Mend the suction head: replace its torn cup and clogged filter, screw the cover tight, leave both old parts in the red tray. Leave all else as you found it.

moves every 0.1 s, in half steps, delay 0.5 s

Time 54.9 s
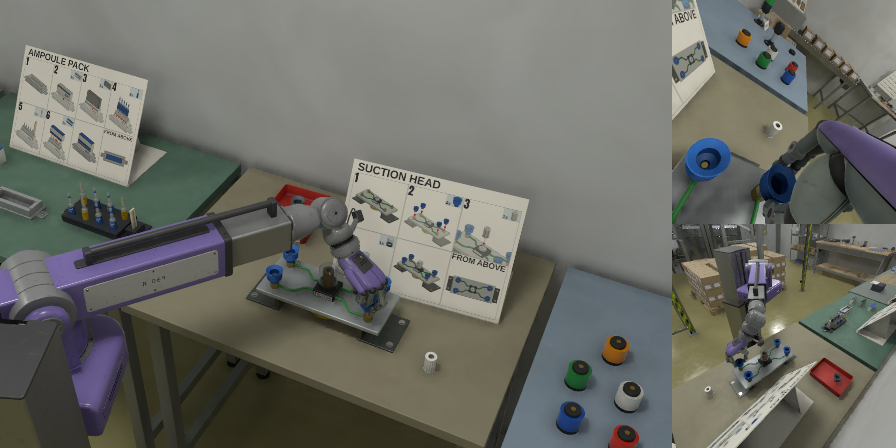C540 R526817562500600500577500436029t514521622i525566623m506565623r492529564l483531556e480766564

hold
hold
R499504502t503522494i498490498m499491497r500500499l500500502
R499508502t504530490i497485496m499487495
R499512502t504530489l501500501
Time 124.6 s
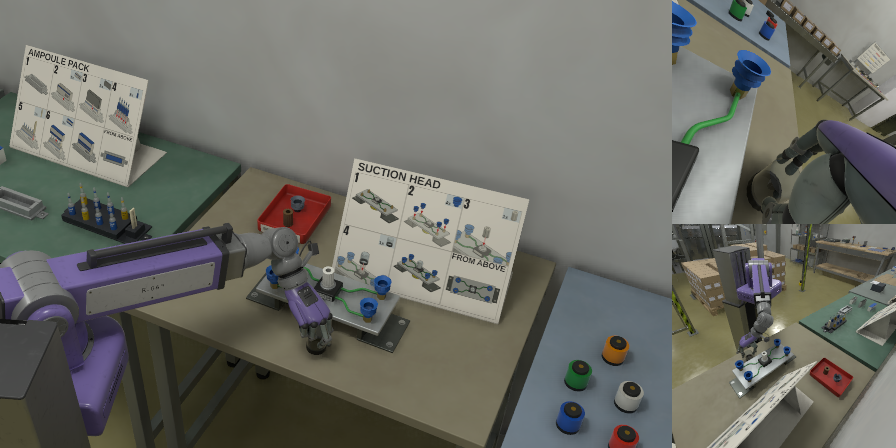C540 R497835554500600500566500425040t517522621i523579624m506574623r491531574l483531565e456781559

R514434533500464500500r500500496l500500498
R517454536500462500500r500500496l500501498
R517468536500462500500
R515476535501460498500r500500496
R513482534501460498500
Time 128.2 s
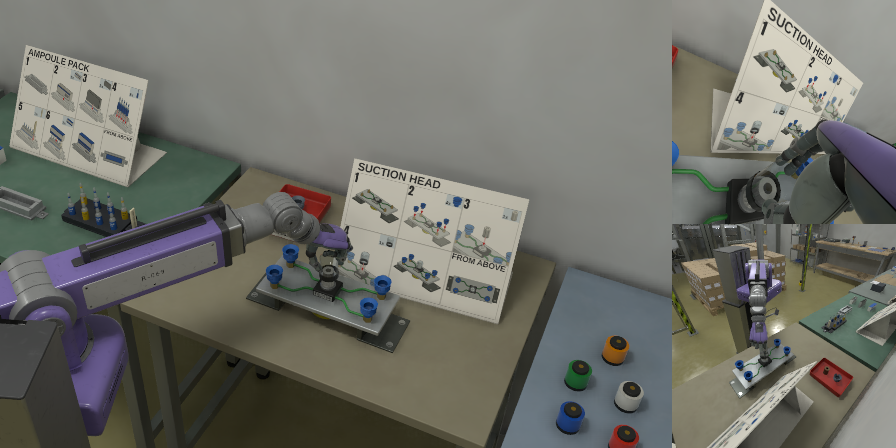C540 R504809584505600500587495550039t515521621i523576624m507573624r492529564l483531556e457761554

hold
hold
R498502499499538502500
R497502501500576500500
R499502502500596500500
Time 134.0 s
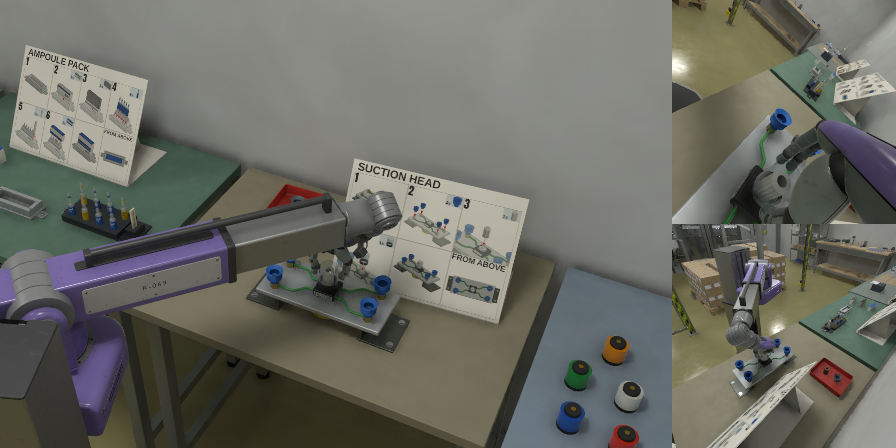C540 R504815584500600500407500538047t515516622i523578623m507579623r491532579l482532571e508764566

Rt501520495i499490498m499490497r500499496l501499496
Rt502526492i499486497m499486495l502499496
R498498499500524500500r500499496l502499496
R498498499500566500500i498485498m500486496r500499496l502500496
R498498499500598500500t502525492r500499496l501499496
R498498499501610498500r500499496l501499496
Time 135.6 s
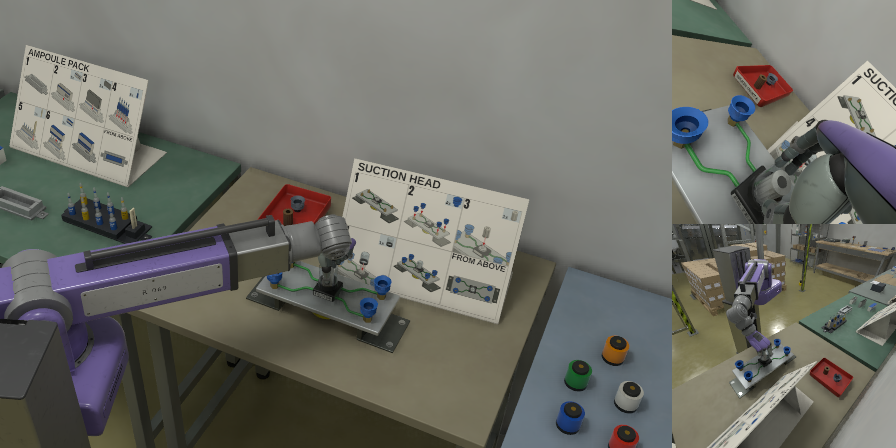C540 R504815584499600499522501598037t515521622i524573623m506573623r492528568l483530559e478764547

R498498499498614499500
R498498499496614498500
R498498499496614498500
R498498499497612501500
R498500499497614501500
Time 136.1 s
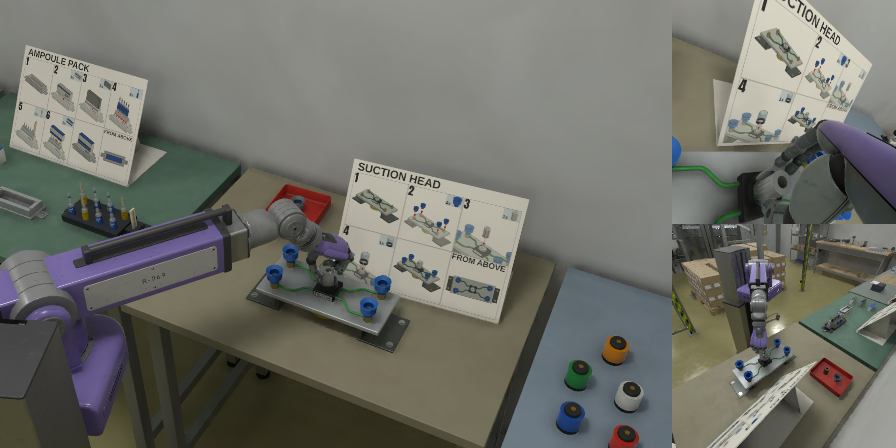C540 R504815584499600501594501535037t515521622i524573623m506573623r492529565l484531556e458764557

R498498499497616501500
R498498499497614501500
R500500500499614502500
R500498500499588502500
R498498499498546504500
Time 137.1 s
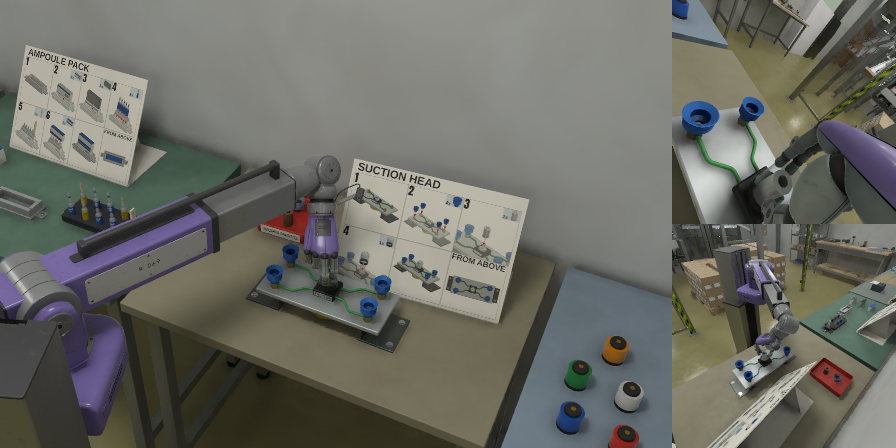C540 R504815584501600501497501400037t515521622i524573623m506573623r492529565l484531556e481764595

Rt500499500r499500500l499500500
Ri500501500r500500499l499500500
Rt500500499m500501500l500500501
Rt500499500i500501500l501500500
Rt500496500i500505500m500505500r500500501l501500501
Rm500504500r499501506l500499505
Rt500499500i500503500m500502500l499500509
Rr500500506l499500506
R498498499500476500500i500499500r500502506l499502508
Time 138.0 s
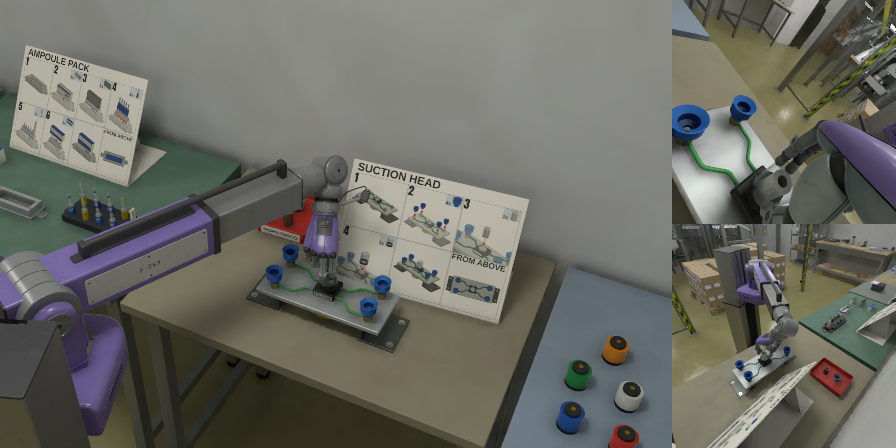C540 R504815584500600500491500400042t515518622i524575623m506575623r492528565l483531556e483764596

R498498499500434500500r500502505
R498498499500402500500r499502504l500502506
R498498499501390498500l500501502
R497498501501386498500r500500501l500500502
R496498498501386498500
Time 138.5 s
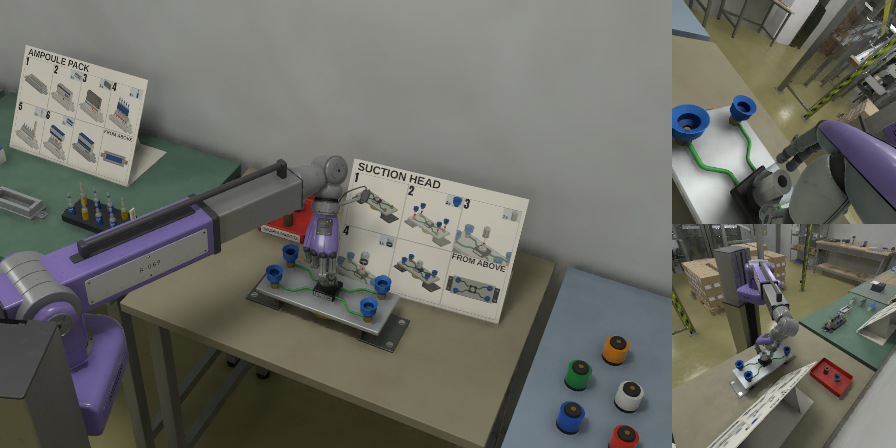C540 R504815584500600500492500400048t515516622i524579623m506579623r492529572l482531564e483764596

R496498498501386498500
R498498499501386498500
R498498499501388498500
R498498499503386499500
R499498497503388499500
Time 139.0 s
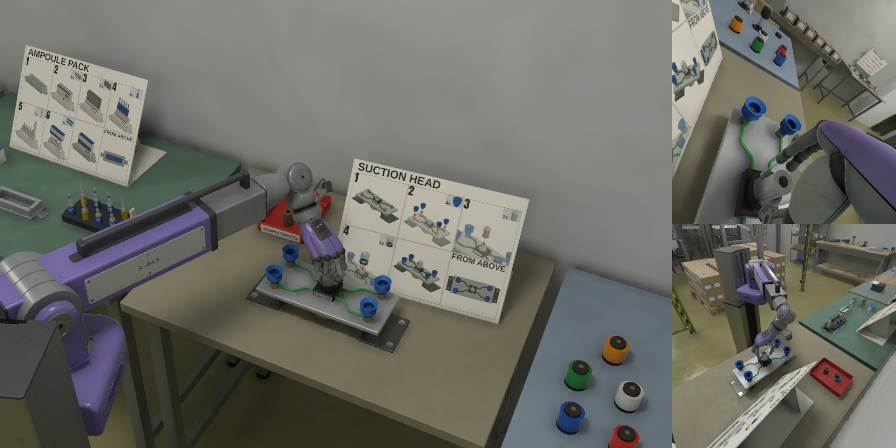C540 R504815584499600500565501424048t515516622i524578623m506579623r491531578l482532569e464764586

R501498498503388499500
R501498498503388499500
R501498498504388500500
R501498498504388500500
R500498500504386502500
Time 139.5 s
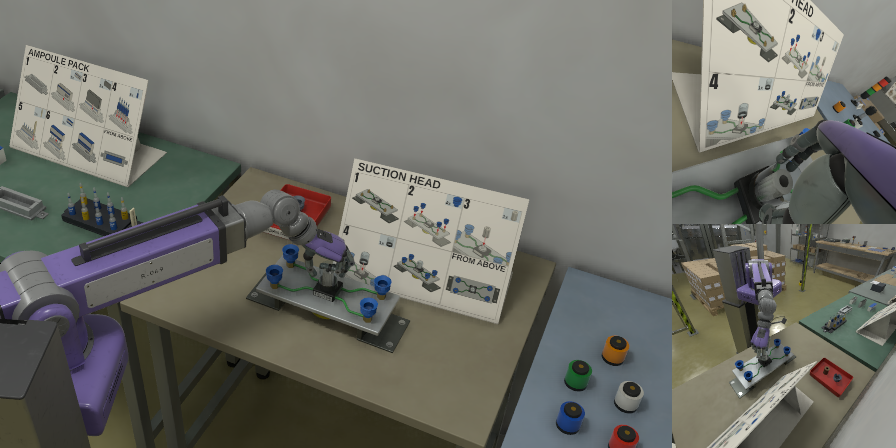C540 R503815584499600499597502524048t515516622i524578623m506579623r491531578l482532570e456764563

R500498500502386501500
R502498501502386501500
R500498500501388503500
R500498500500386504500
R500498500500386504500
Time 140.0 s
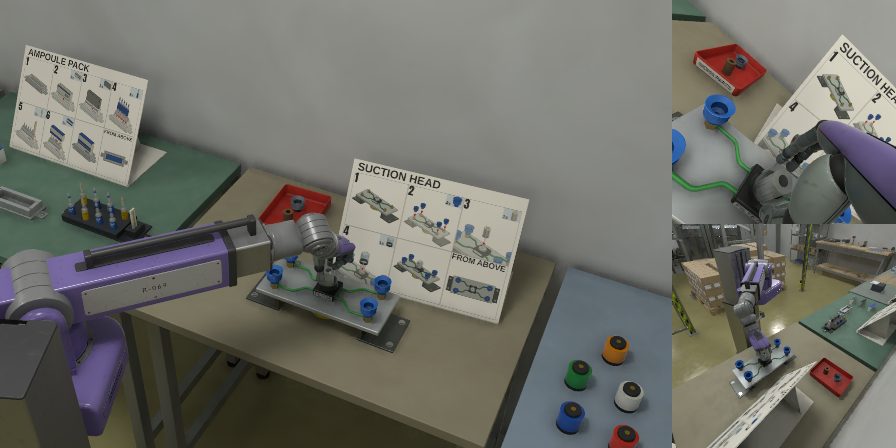C540 R503815584501600499532501595048t515516622i524578623m506579623r491531578l482532570e472764548

R499498502499386502500
R499498502499412502500
R499496502499454502500
R500496500499486502500
R498498499499498502500
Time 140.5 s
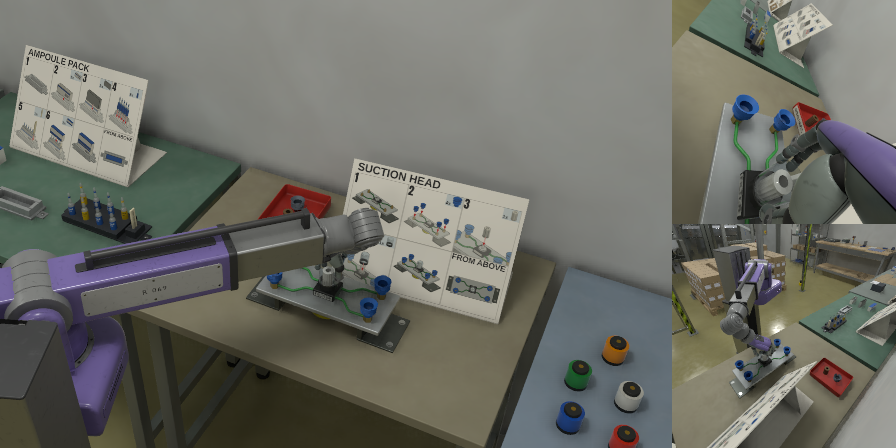C540 R503815584501600500437501578048t515516622i524578623m506579623r491531578l482532570e498764553

hold
Rt500501500i500498500m500498500
Rt500504500i500495500m500495500
Ri500494500m500495500
Ri500493500m500495500
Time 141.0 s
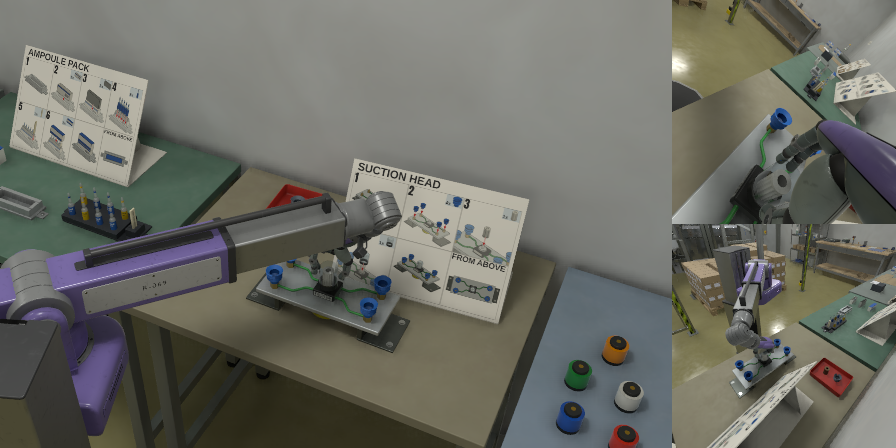C540 R504815584501600500407500538048t515516622i524578623m506579623r491531578l482532570e508764566

Rt500498500i500497499m500499499
Rt500508498i499494499m500495498r500500498l501500499
R500498500t501518496i499489498m500490497r500499496l502499497
Rt502525493i498485497m500486496l502499496
R500498500500506500500r500499496l502499496
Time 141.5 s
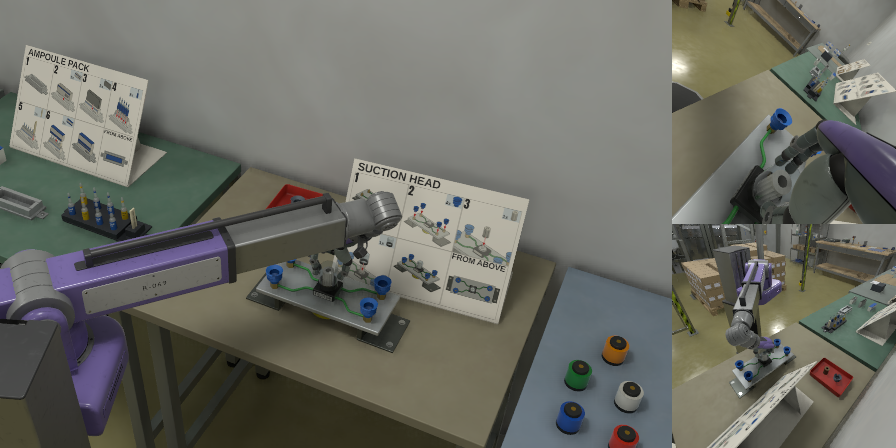C540 R504815584500600500407500538041t515519622i524574623m506575623r491531578l482532570e508764566

R500498500500544500500t502524493i498484497m500486496r500499496l502499496
R498498499500586500500r500499496l501499496
R498498499501608498500r500499496l501499496
R498498499501614498500m499486496r500499496
R499498497501614498500r500499496l501500498
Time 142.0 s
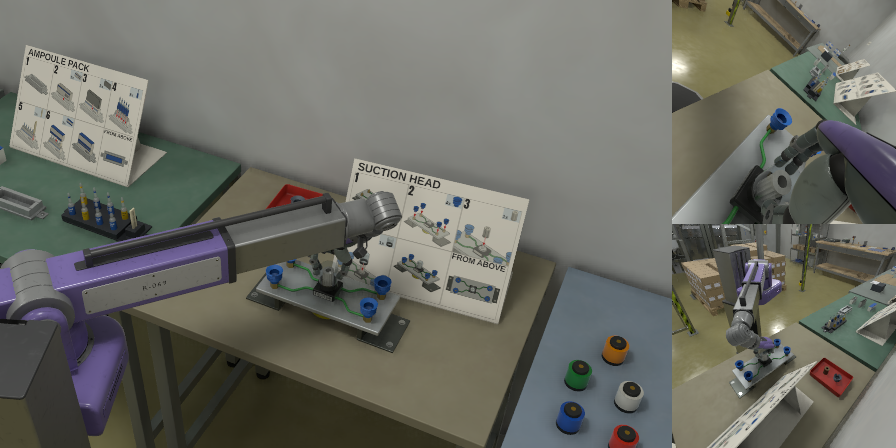C540 R504815584500600500408500538038t515520621i524572623m506573623r492530575l483531567e508764566

R499498497501614498500r500499496l500501498
R499500497501612498500
R498500499501612498500r500500496l500501499
R499500497501614498500
R499500497501614498500r500500497l500501499
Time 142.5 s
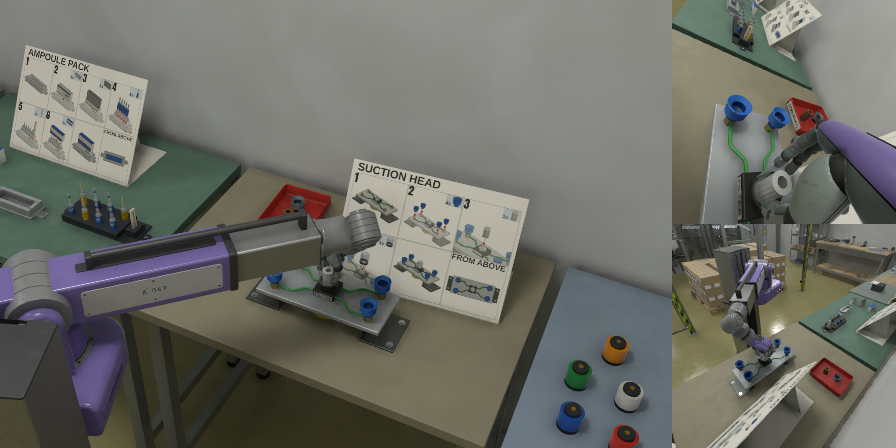C540 R503815584500600499462501593037t515520622i525572623m506573623r492529570l484529561e496764553

R498500499499612497500
R496500498499612497500
R496500498499612497500t503524493r500501498
R498500499498612499500
R498500499498614499500
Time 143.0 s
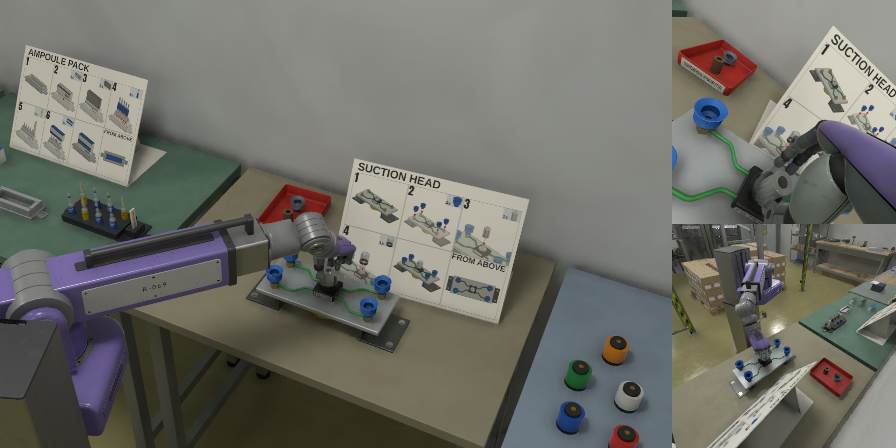C540 R504815584499600500558501581037t515520622i525572623m506573623r492528566l483531558e471764548

R498500499496614498500
R498500499496614498500
R498500499497614501500
R498500499499614502500
R497500501499614502500
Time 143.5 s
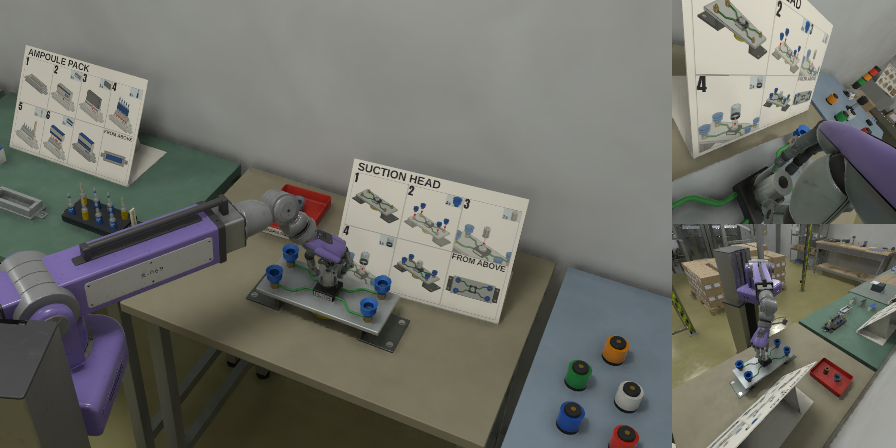C540 R504815584499600501600501496037t515520622i525572623m506573623r492529564l483531557e456764564

R497500501497612501500
R497500501499606502500
R497498501499570502500
hold
R497498501499506502500
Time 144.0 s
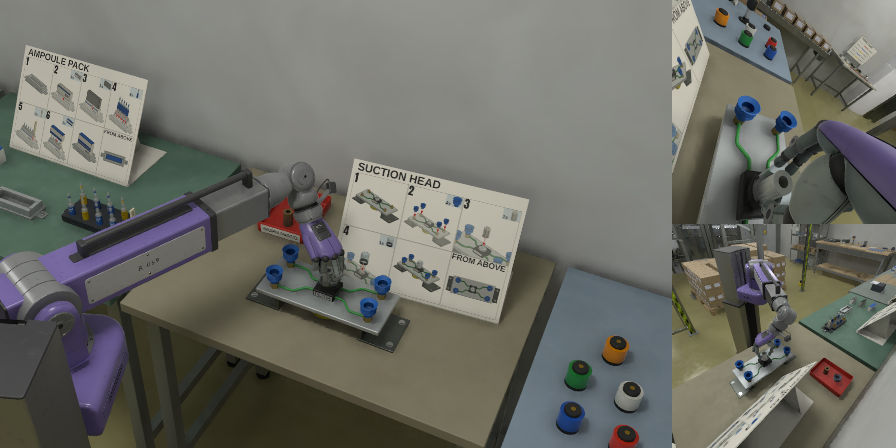C540 R504816584501600501549501413037t515520622i525572623m506573623r492529564l483531557e466764587

hold
hold
Rt502512497i499492499m500493498
Rt501500500i500501500m500499500r500500499
Rt500499500m500501500r500500499
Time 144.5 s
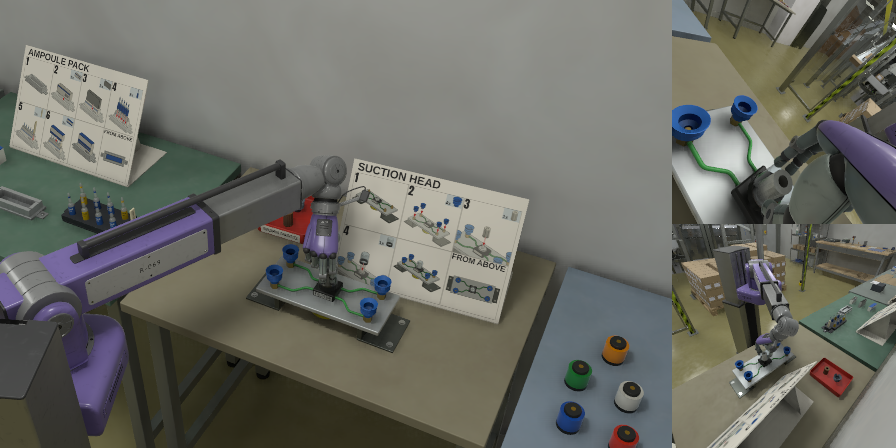C540 R504816584501600500491500400037t515520622i525572623m506573623r492529564l483531557e482765596

Rr499500500
Rt500499500i499500500m500501500r499500500
Ri500501500r500500499
Rt499496500i500504500m500504500r501500500
hold
Rt500498500i500503500m500502500r500500502l500500502
Ri499501500r499500503l500500507
R501500498500476500500t500501500r499501509l500500505
R501500498500434500500l500501508
R496498498500400500500r499501506l499501505
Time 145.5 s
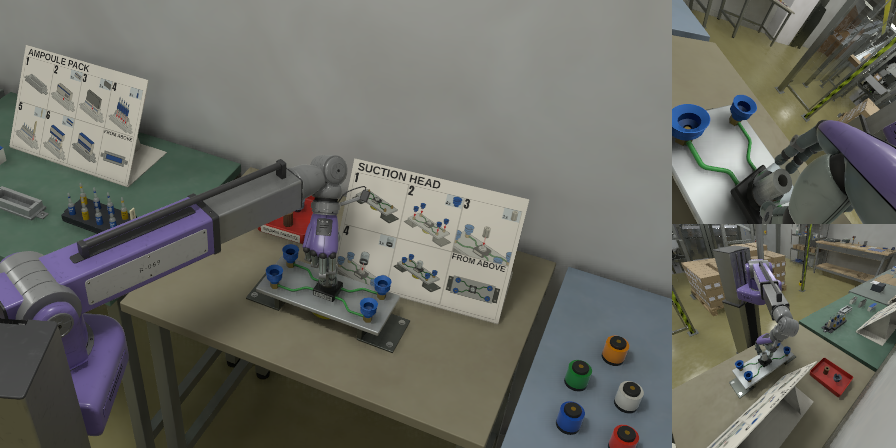C540 R504815584500600500491500400044t515517622i525576623m506577623r492529565l483531557e483765596

R496496500500388500500r499502505l499501506
R496498500500386500500r500501503l500500504
R498498499501388498500r500501502l500500504
R499498497501388498500
R498498499501388498500l500501501
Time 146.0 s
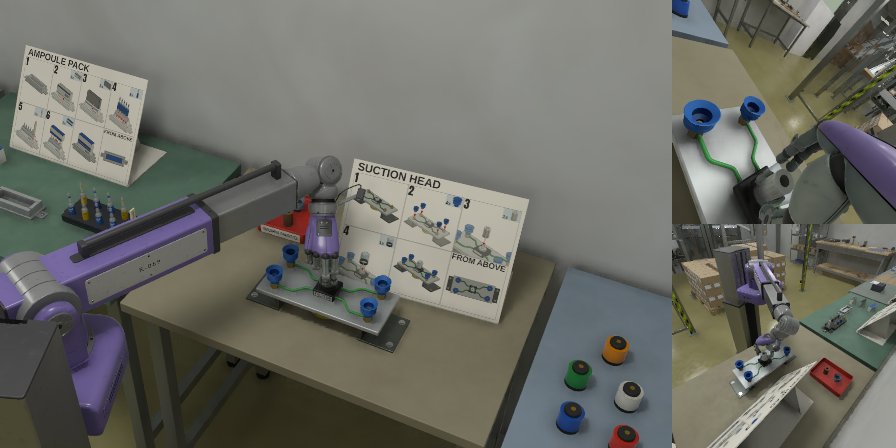C540 R504816584500600500511500401048t515516622i524579623m506579623r492530573l483531563e478765595

R498498499501386498500
R496498498503388499500
R499498497504388497500
R499498497504386497500
R501498498503386499500
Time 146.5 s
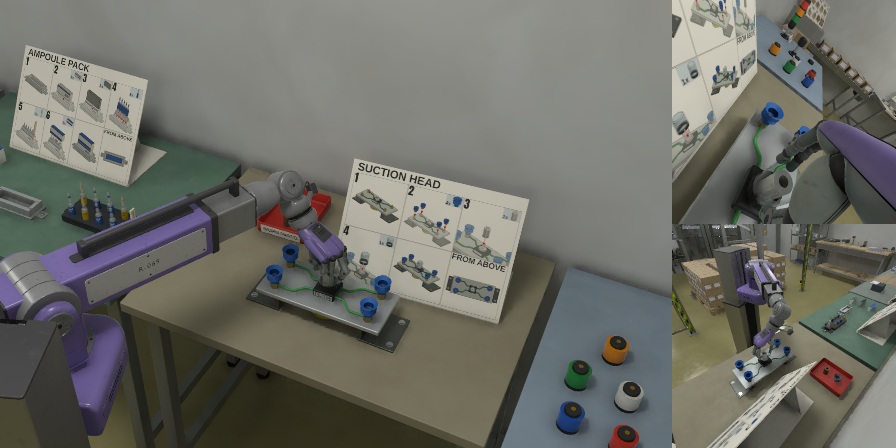C540 R504816584499600500590501456048t515516622i524579623m506579623r491531578l482532570e459764577

R501498498502388501500
R503498499502386501500
R500498500504386502500
R500498500504386502500
R500498500504386502500
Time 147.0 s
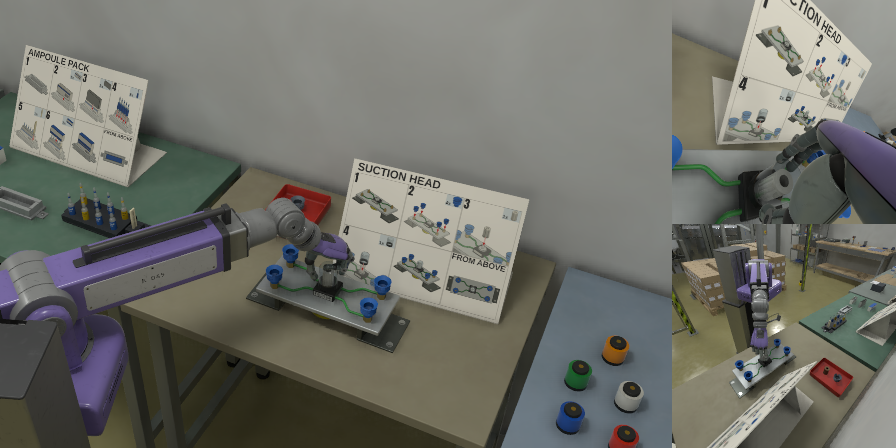C540 R503816584500600499586501552048t515516622i524579623m506579623r491531578l482533570e460764555

R500498500501386503500
R500498500501386503500
R500498500499388502500
R499498502499386502500
R499498502498410504500
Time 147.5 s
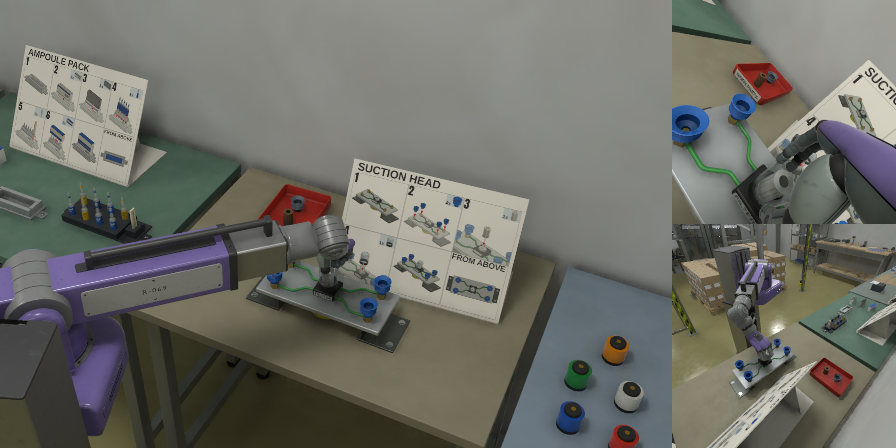C540 R503816584501600499503501600048t515516622i524579623m506579623r491531578l482533570e482764547

R499498502498452504500
hold
hold
hold
Rt500501500i500498500m500498500
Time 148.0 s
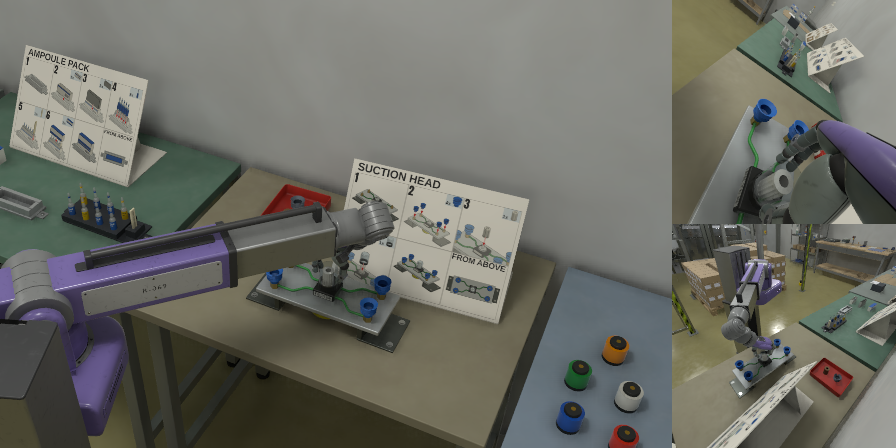C540 R504816583502600500417501556048t515516622i524579623m506579623r491531578l482533570e505764561

Rt500504500i500495500m500494500
Ri500495500
Ri500494500m500494500
R500498500t500498500i500493500m500499499
Rt500507499i499494499m500495498r500500498l501500500
R500498500t501518496i499491498m500490497r500499496l501499497
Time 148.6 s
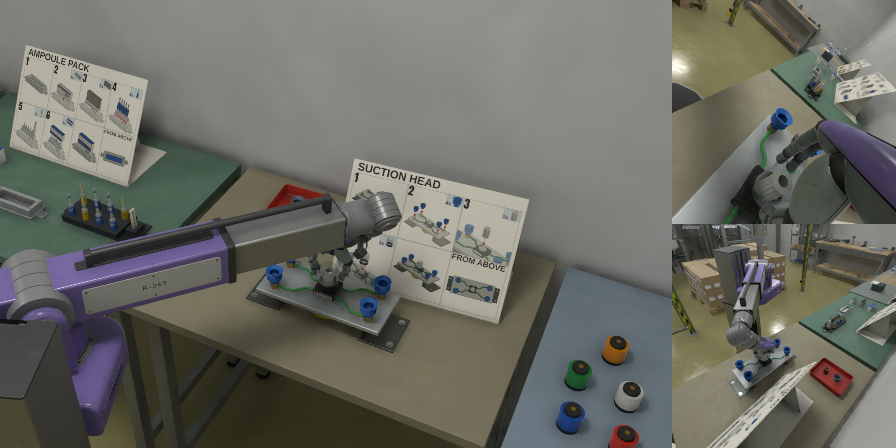C540 R504816584500600500407500538047t515516622i524578623m506578623r491531578l482533570e508765566

Rt502525493i498486497m500486496l502499496
R500498500500508500500i498485497r500499496l502499496
R500498500500544500500t502524493i498484497m500485495r500499496l502500496
R498498499501584498500r500499496l501499496
R498498499501608498500r500499496l501499496
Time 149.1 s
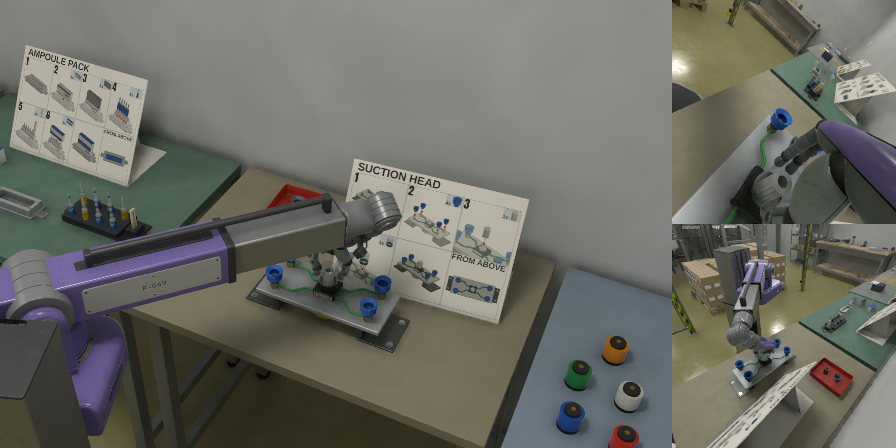C540 R503816584500600500407500538040t515519622i524573623m506574623r491532578l482532570e508765567

R500498500503614499500r500499496l500499496
R501498498503614499500r500499496
R499498497501614498500r500499496l500500498
R499498497501614498500r500499496l501501498
R499498497501614498500
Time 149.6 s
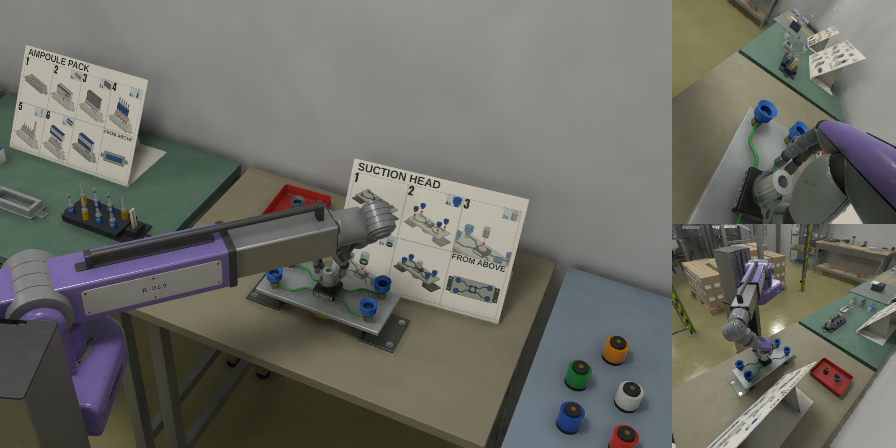C540 R503816584500600499429501570038t515520622i524572623m507573623r492530572l484531563e504765560

R499500497501614498500r500500496l500501499
R496500498499614497500
R496498498499614497500
R496498498499612497500
R496500498499612497500
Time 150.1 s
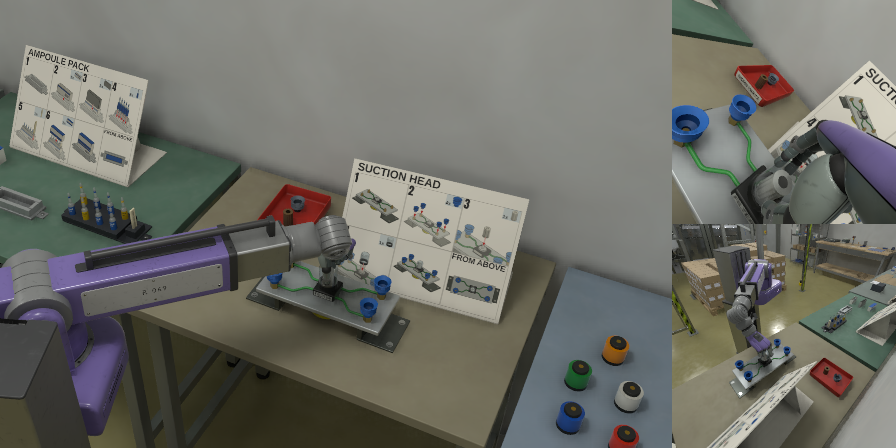C540 R504816584499600499521501598038t515520622i524572623m507573623r492528567l484531558e481765547

R496500498499614497500
R498498499498614499500
R498498499498614499500
R498500499498614499500
R498500499497616501500
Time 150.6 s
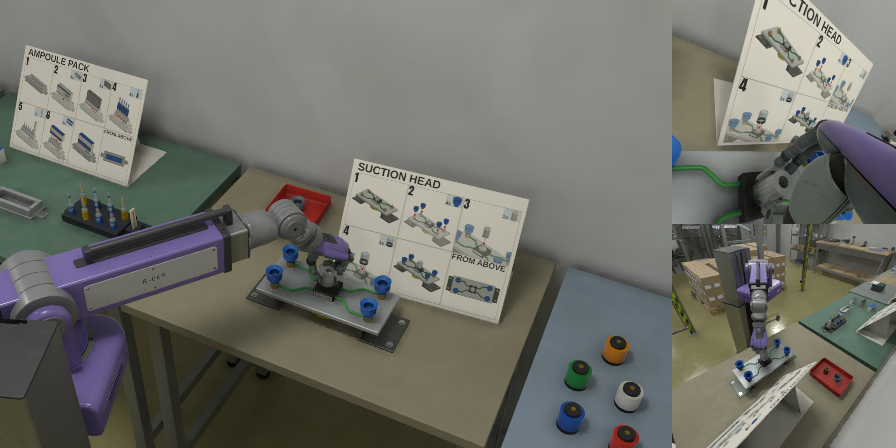C540 R504816584499600500594501535038t515520622i524572623m507573623r492528565l483531557e459764556

R498498499497614501500
R497498501497614501500
R497500501497614501500
R497498501499606502500
R497498501498568504500
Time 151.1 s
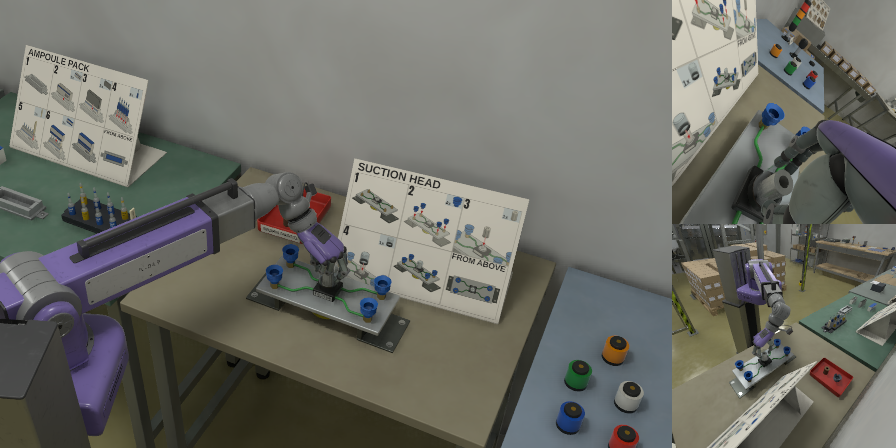C540 R504816584500600501580501440038t515520622i524572623m507573623r492528565l483531557e459765578

R497498501498528504500
hold
hold
Rt502519495i498489498m499488497
Rt501506499i499496500m500496499r500500499
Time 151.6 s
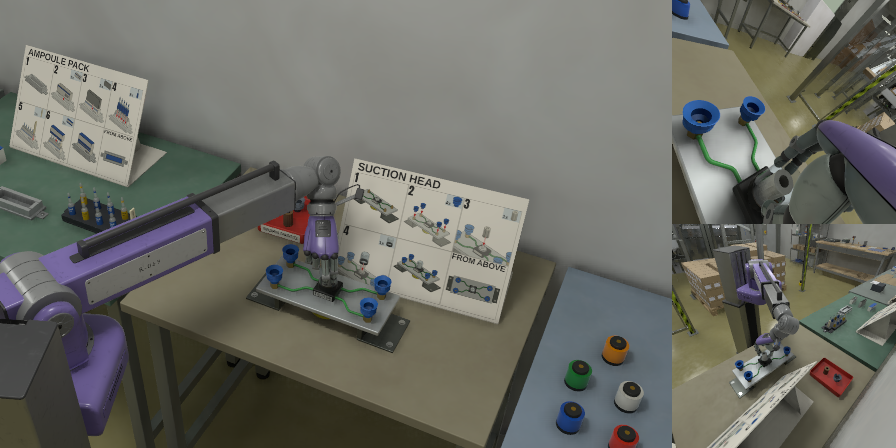C540 R504816584501600500497500400038t515520622i524572623m507573623r492528565l483531557e479765595

Rt500499500i500501500m500501500r500500501
Rr499500500
Rt500499500r500500499
Ri500500499m500500499r500500499
Rt500497500i500502500m500502500
Rt499496500i500504500m500504500
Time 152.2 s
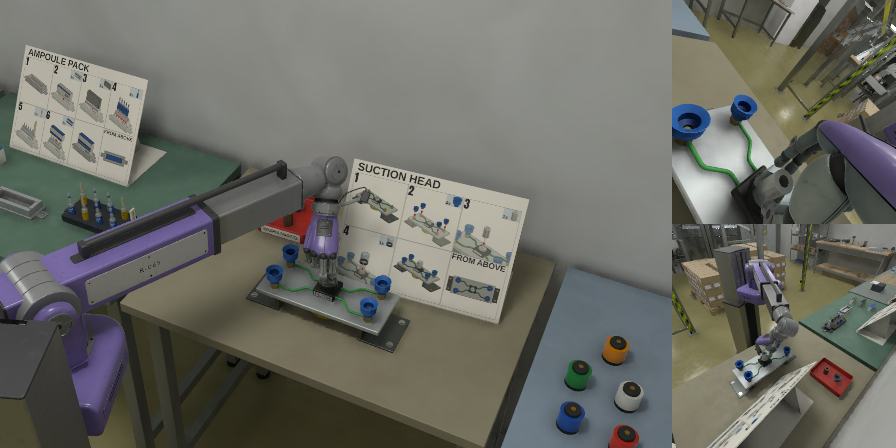C540 R504816584500600500491500400038t515520622i524572623m507573623r492528565l483531557e483765596

Rt500497500m500503500
Rt500499500r500500503l500500502
R501498498500492500500t500501500i499501500l500500508
R501500498501456498500i499500500r499502507l500499508
R498500499501416498500t500501500r499501506l500500506
R496498498500392500500m499500500r500501505
R496496500500386500500r500501503l500501502
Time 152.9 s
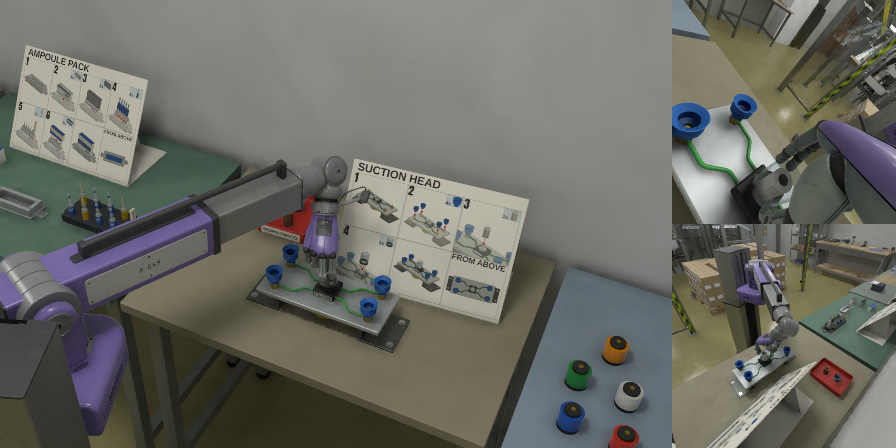C540 R503816584500600500491500400049t515515622i525578623m507579623r492528565l483531557e483765596

R498496499500386500500r500501503l500501502
R498498499501386498500r500502503l500501505
R498498499501386498500
R496498498501386498500
R498498499501388498500
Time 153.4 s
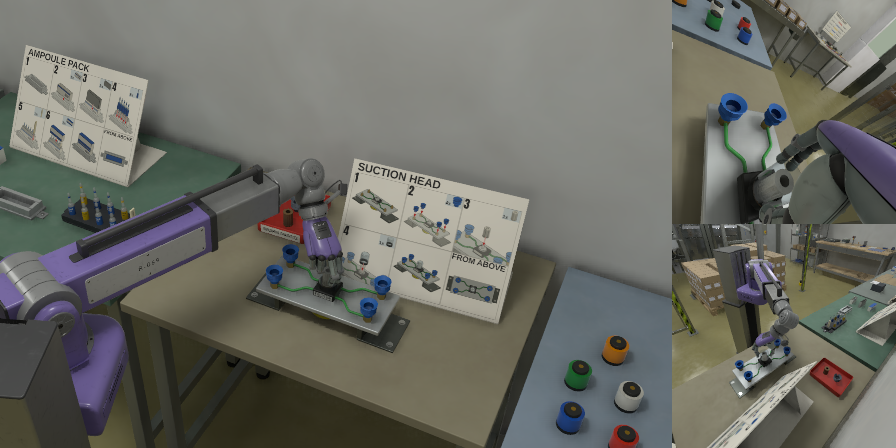C540 R504816584499600500548500412048t515516622i524579623m506579623r492530574l482531565e471765591

R499500497504388497500
R499498497503386499500
R499498497503386499500
R501498498504386500500
R501498498504386500500
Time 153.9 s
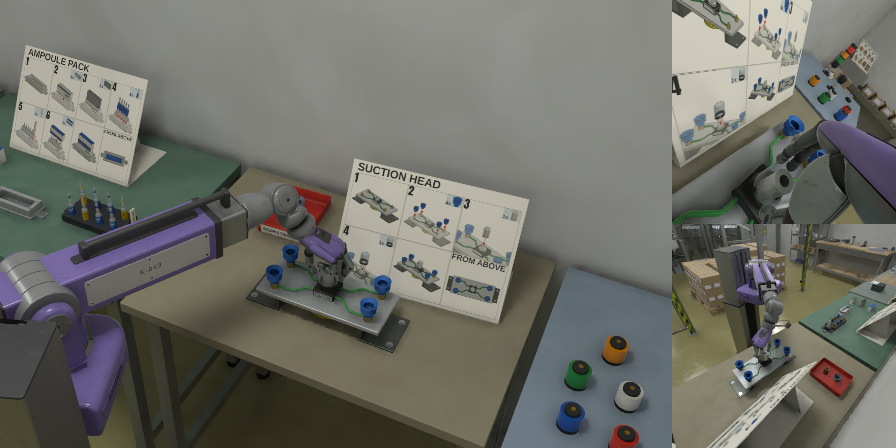C540 R503816584499600499600501494048t515516622i524579623m506579623r492532578l482532570e456764570

R502496501504386502500
R502498501502388501500
R500498500502386501500
R500498500501386503500
R500498500501386503500
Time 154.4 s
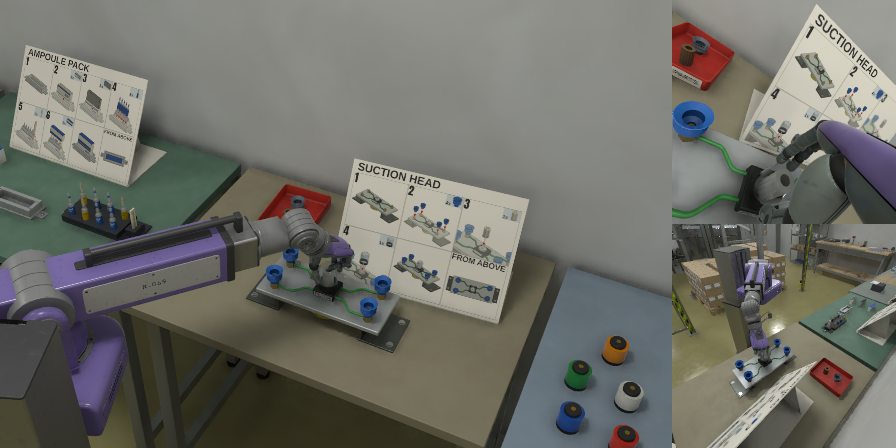C540 R503816584500600499559501581048t515516622i524579623m506579623r492532578l482532570e465765550

R500498500501386503500
R499498502501386503500
R499498502498396504500
R500498500498430504500
hold
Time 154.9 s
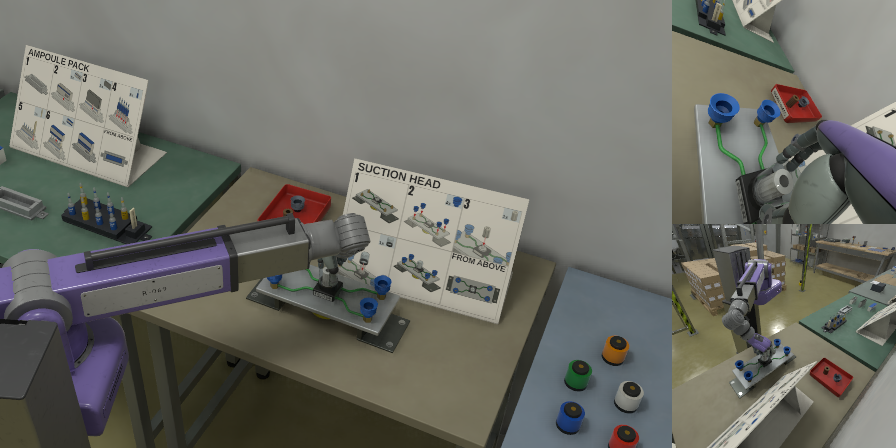C540 R503816584501600499473501596048t515516622i524579623m506579623r492532578l482532570e490765549

hold
R497498501
hold
hold
Rt500501500i500498500m500499500
